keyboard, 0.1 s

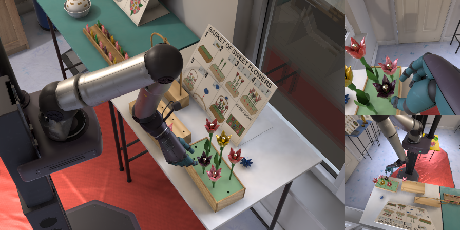R 68 1298 857, 60 78 18, 25 3 -97, 19, tips 15 23 125, 15 71 126, 7 44 74, -10 40 66, -21 39 59. Base. Camera 2284, 0 78 62, 100 0 0

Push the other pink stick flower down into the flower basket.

> a12 w16 e2 l1 z25
